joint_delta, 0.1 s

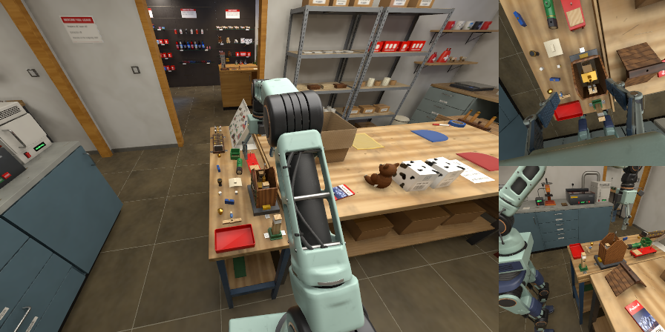R joints -6 42 -8 60 6 79 -6, 642 22 293, 0 0 -100, 8 -100 0, 106. Torso joints 450. Base. Camera 6 127 738, 78 -8 -62, -10 -100 0

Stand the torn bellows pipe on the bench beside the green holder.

R524544500434503516482500 B500500500
